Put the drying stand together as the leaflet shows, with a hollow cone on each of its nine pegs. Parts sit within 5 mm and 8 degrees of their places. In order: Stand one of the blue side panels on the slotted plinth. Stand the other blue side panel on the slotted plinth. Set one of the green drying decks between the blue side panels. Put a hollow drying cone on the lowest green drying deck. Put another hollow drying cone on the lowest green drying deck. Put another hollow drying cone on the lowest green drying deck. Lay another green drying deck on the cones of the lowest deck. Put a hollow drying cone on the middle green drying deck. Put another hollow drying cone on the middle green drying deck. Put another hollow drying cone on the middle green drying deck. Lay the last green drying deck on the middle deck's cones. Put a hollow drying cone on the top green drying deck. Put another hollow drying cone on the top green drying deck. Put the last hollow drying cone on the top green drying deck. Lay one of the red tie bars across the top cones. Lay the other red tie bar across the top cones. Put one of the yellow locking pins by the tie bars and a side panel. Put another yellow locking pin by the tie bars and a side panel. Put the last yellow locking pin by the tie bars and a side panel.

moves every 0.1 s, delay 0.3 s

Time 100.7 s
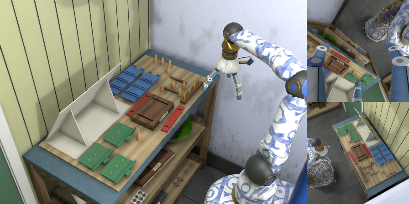C542 R574737541501600500462500408142t500418647i571541647m429541647e616679472

hold
R495504499
R488510497
R478519495
R469526493
R463531492
R462532492
R462532492
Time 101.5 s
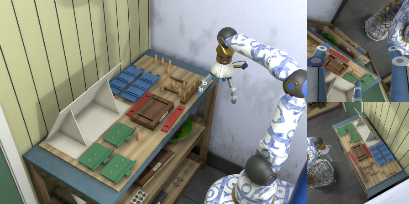C542 R567743539501600500462500408142t500418647i571541647m429541647e614679473

R462532492
R462532492
R462532492
R462532492
R462532492
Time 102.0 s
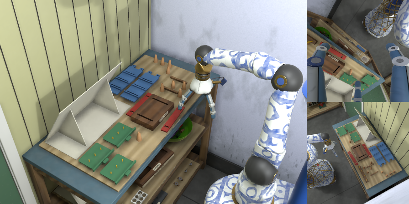C542 R548759535501600500462500408142t500418647i571541647m429541647e608680481

R467529493
R474522494
R484513496
hold
hold
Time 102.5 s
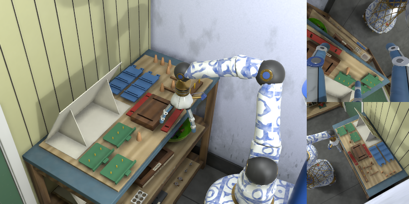C542 R530775531501600500462500408142t500418647i571541647m429541647e599686496

hold
hold
R500497500e499496498
R500490500e499489498
R500482500e499482499
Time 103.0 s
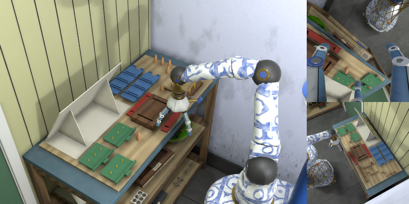C542 R527777530501600500462500408142t500418647i571541647m429541647e597688499

R500477500e500478500
R500475500e500477500
R500478500e500478500
R500485500e499482501
hold
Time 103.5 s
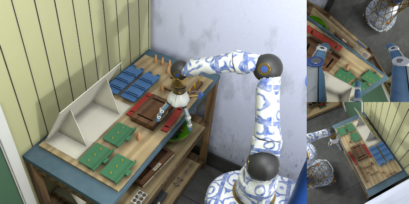C542 R527769530501600500462500408142t500418647i571541647m429541647e596681498

hold
hold
hold
hold
B500499500
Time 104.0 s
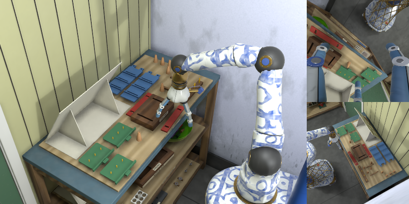C542 R527765530501600500462500408142t500418647i571541647m429541647e596674499

B502495499
B505488497
B509480495
B513472494
B516464492
B518457491
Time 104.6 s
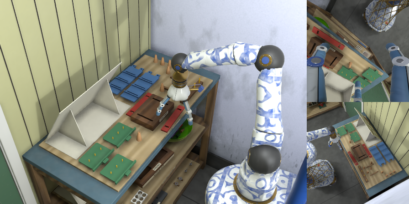C542 R527764534501600500461500408142t500418647i571541647m429541647e596674501

B520451490
B523445488
B525441487
B527437486
B528435486
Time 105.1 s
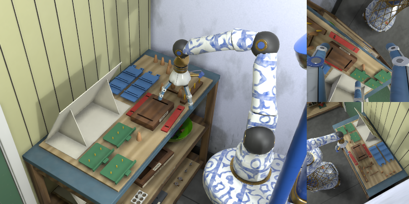C542 R530764560501600500458500409142t500418647i571541647m429541647e598674523

B528433485
B528432485
B529431485
B529432486
B527435486
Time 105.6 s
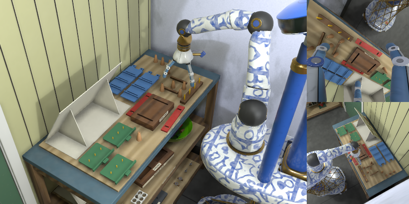C542 R536764600501600500454500411142t500418647i571541647m429541647e602674558

B525439487
B524443488
B523448489
B520454490
B517461491
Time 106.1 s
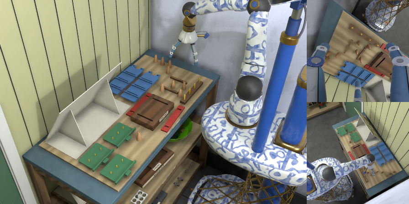C542 R545764640500600500449500414142t500418647i571541647m429541647e608674596

B513468493
B510476494
B507484496
B504492498
hold
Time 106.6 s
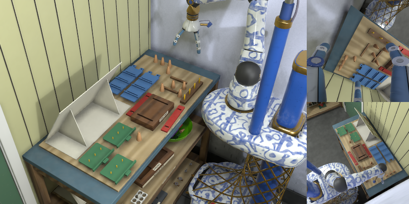C542 R551765665501600500447500415142t500418647i571541647m429541647e613674620

hold
R492505499t500501500i499500500m501500500
R482512500t500507500i494497500m506497500
R471520500t500512500i490494500m510494500
R464525500t500511500i491494500m509494500
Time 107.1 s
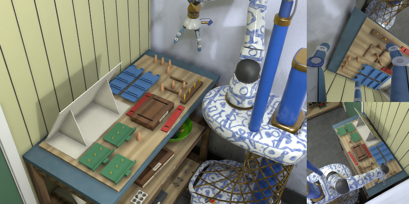C542 R551764669501600500446500416142t500418647i571541647m429541647e614674625

R460527499t500509499i491495499m509495499
R460527499t500506500i491495500m509495500
R461529499t500505500i496498500m503498500
R462531499t500505500i496498500m504498500e466522516
R463534499501500500500t500499500i495497500m505497500e466525515
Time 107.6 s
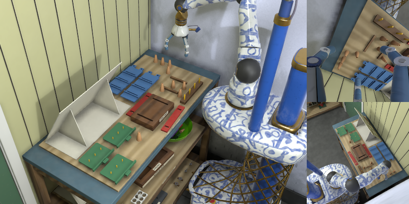C542 R535776669501600500446500416117t500433647i557533647m443533647e604682636

R465534499t500510501i480488499m521488499e471531518
R466534500t500501500i499499500m501499500e475538521
R467533500501501501500t500508500i495497500m505497500e476538518
R472528500t500498499i509505500m491505500e478530511
R480520499e484522507
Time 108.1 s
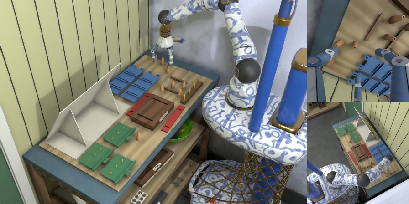C542 R514795668502600500446501416088t500442647i543525647m458525647e585700648

R490510500e493513504
hold
hold
R500499500500500500500
hold
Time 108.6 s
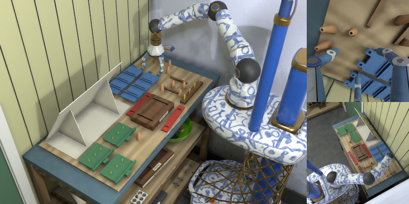C542 R505804668502600500446501416102t500440646i551529647m449529647e578710652

hold
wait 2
R500500501
hold
hold
R500499500
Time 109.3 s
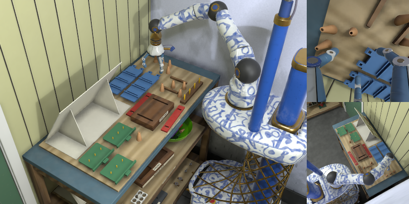C542 R505803668502600500446501416103t500440646i551529647m449529647e578711652

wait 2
R500504499
R500510498
R500515498
R500518498500500501500
R500517498
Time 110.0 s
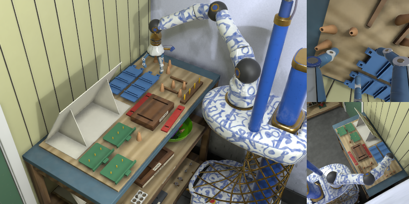C542 R505805668501600500446501416103t500440646i551529647m449529647e578712652

R500513499
R500508500500499500500
R500505500
R500503499
hold
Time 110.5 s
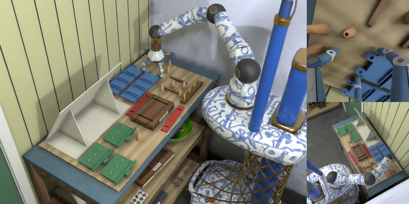C542 R505812667501600500446501416103t500440646i551529647m449529647e577715653

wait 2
Rt500509500i495498500m504498500
Rt500514500i491495500m509495500
Rt500513500i490494500m510494500
Rt500506500i491495500m510494500
Rt500503500i500500499m500500499
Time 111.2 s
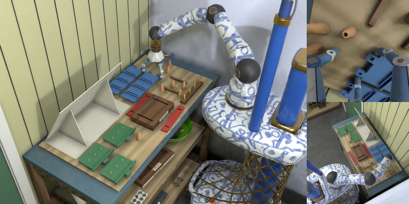C542 R505813667501600500446500416100t500442647i551529647m450529647e576716654

Rt500501500i497499500m503499500
Rt500505499i491495499m509496499
Rt500509499i484491498m516492498
Rt500511498i481490497m518491497
hold
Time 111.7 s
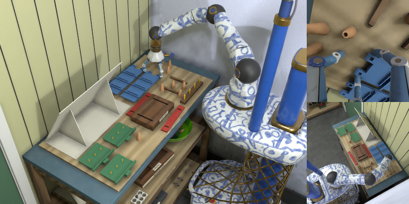C542 R505813667501600500446500416079t500456646i543524647m457524647e576716654

R500497500t500493501i495502500m505502500
R500493500i495503500m505502500
R499488499m506502500
R499483498i492502500m508502500
R498476497i491502499m509502499
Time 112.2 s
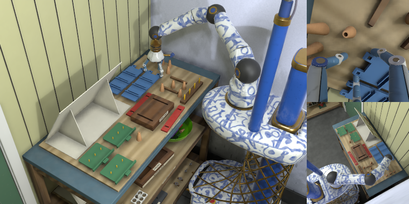C542 R505812667501600500446501416075t500459646i543520647m457521647e577715654

R497468495i490502499m510501499
R494460491i489501499m511500499
R493455488m512499499e499477487
R490452484i488499499m513499499
R487450479i487498498m514498498
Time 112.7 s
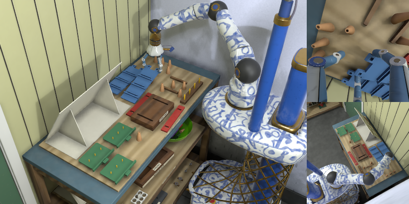C542 R504801665501600500446501416078t500456646i543524647m457524647e578710652

R483452474i486498498m515497498
R481455470i485497498
R478458466i484497498m516497498
R477463463m517496498
R475468461i483496498m518496498
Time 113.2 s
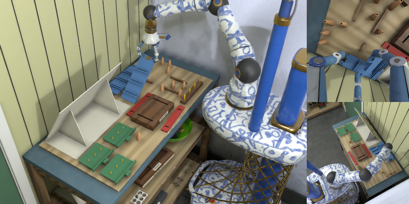C542 R497776655501600501446501416078t500456646i542524647m458524647e576699644

R475475461i482496497m519496497e477494479
R476481462i481496497m519496497
R477486463i480496497m520496497
R481491468i479495497
R483495473m521496496
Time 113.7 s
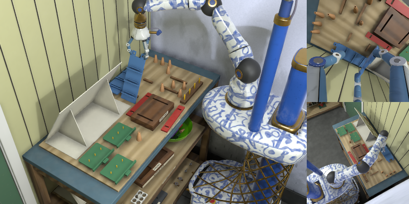C542 R485759636501600501446501416078t500456646i543524647m458523647e567694634

R486498478i478495496m522496496
R490499484i477495496m523497496e488511499
R494500491i476495496m524497496e492513505
hold
R500501500i475495495m525497495
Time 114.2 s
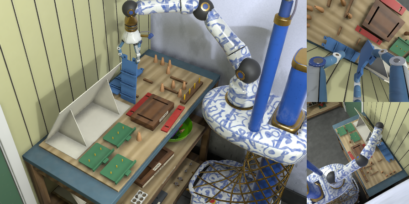C542 R476755621501600501446501416077t500456646i542522647m458522647e557695626

Ri474495495m526497495
Ri473495495
Rm527497495
Ri472495495m528497495
Ri471495494
Rm529497494
Ri470495494m530497494
Ri470495493m531497494
Ri469495493
Ri468495493m532497493
Rm533497493
Ri467495492
Rm534497492
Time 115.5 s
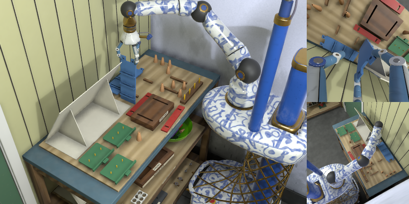C542 R475755619501600500446501416076t500456646i542522647m458522647e555698627

Ri466495492m535497492
R501500501i465495491
R501498501m536497491
R503494502i464495491
R504488502m537496490
R507483503500501500500i463495490m537495490
R508480504500503500500i462494490m538494490
R511480503500506500500i461494489
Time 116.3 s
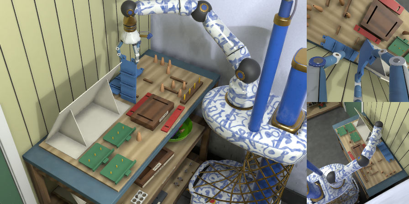C542 R476753620501600501446501416077t500456646i542522647m459524647e556697627

R514479501500511499500m539494489
R516481497500516499500i460494488m539493489
R517484494500521499500m540493488
R518488490500527499500i459494488
R519492487500532499500m541492488
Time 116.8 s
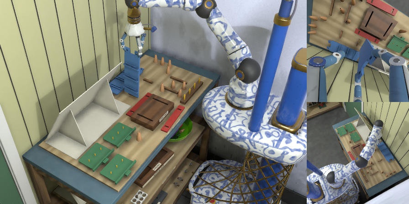C542 R481743621501600501437501423077t500456646i542522647m459524647e560693627

R520496484500535499500i458494487
R520498483499537499500m542492487
R519498482499538499500i457494486e518480484
R518498482500538499500m543491486e517480481
R517498481500538499500i456494485e516482480
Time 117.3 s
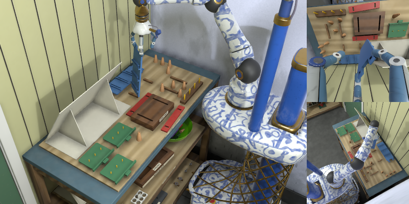C542 R492739614502600500404502473077t500456646i542522647m459524647e571682622

R516498482500538499500i455493485e514485481
R515498483500538498500m544491485e512488485
R514498483500538498500e511491488
R513499483501538498500i455494485e511490486
R513499484501537499500e510492487
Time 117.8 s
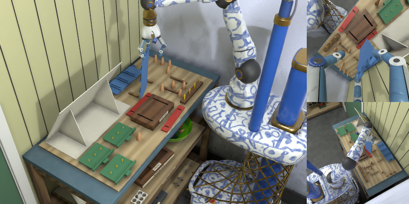C542 R500739605504600499406504534077t500456646i542523647m459523647e578674614

R512498484501537499500e509493489
R512499485501538498500e508493488
R511499486501539498500e507494490
R510499487501538498500i454494484e507495490
R510499489501538498500e507496493
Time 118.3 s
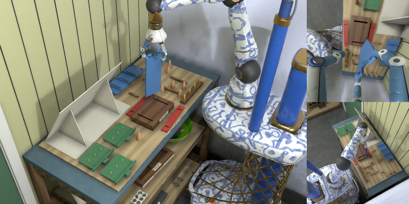C542 R506739597505600498449504586077t500456646i542523647m459524647e583670607

R510499489502537498500e506496490
R509499490502535497500e506496490
R508499491501531498500e505497493
R507500493501526498500
R506500496501520498500m545492485
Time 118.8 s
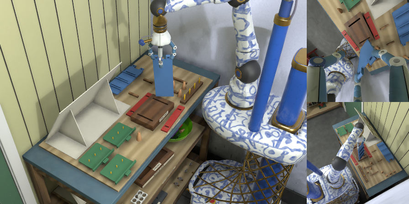C542 R512738590507600497521501598077t500456646i541524647m458523647e588666601

R504499496501514499500
R502499497500509499500i454494484
R501499499500505500500
hold
R501500500m545493485
